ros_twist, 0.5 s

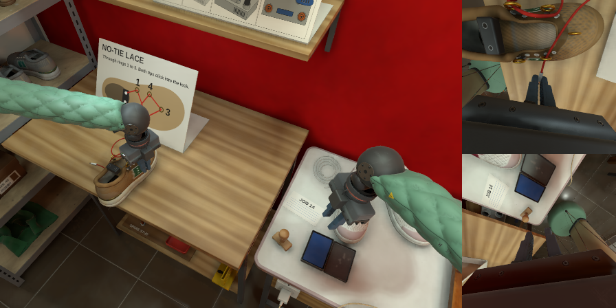R 570 -431 196, -11 24 -97, -90 -44 0, 24. L 673 131 90, -6 4 -100, 87 -49 -7, 6. Base. Camera 151 -287 928, 60 16 -79, 24 -97 -1

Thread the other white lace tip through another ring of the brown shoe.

right_twist: {linear: {x: 0.000, y: 0.000, z: 0.000}, angular: {x: 0.00, y: 0.00, z: 0.00}}
right_gripper: {position: 0.024}
left_twist: {linear: {x: -0.029, y: -0.109, z: -0.006}, angular: {x: -0.03, y: -0.01, z: 0.02}}
left_gripper: {position: 0.006}
cmd_vel: {linear: {x: 0.000, y: 0.000}, angular: {z: 0.000}}
